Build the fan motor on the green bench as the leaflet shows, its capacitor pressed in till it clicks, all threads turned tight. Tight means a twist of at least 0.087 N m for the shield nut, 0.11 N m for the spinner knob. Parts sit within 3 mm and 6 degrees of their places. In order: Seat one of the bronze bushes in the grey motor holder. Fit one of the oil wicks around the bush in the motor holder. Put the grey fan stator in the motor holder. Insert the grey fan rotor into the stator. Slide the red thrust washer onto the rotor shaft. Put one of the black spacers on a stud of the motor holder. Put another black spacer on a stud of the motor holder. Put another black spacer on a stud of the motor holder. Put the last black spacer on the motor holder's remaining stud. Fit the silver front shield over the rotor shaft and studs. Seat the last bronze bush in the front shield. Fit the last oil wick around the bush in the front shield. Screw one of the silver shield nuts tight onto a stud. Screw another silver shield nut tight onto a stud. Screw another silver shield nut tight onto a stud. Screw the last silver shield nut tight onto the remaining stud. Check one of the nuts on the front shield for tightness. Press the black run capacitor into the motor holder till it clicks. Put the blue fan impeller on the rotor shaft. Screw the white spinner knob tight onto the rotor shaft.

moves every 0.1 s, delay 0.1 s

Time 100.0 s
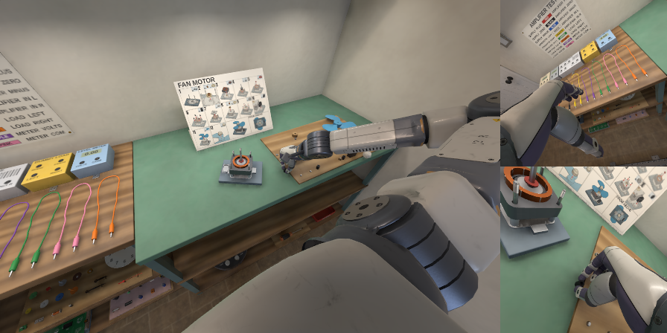C547 R536628367500600500456500590002t515533624i516556625m506544574r490540566l479539559e612539313 L370556238500600500559500419096t515512623i521394624m504394625r487393622l472396602e386549146

Rt502512496i502490496m500500497r500500497l501501497
Rt501511497m500500497r500500497
Ri501489497m500500497l500500498
R500498500m500500497r500500497l500500498
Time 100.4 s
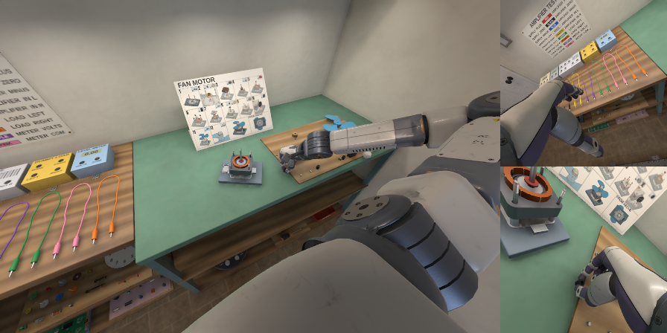C547 R536628367500600500456500590001t515534624i517557625m506544570r490540562l479540555e612539313 L370556238500600500559500419096t515512623i521394624m504394625r487393622l472396602e385549146

R500495500
R500491500t502510497m500500497r500501497l500501498
R500486499
R498478499500498500500
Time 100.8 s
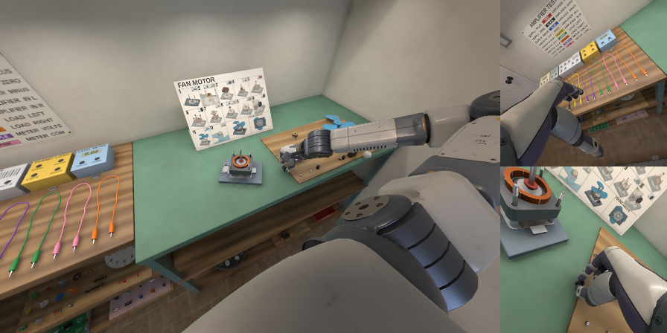C547 R536626367500600500456500590001t514534624i516556626m507544567r490540559l479540553e612538312 L370556238500600500559500419096t515512623i521394624m504394625r487393622l472396602e385549146

R495469499500497500500m500500497r500501498l500501498
R486457498500494500500
R475449496500491500500
R461448493500487500500m500501499r499502499
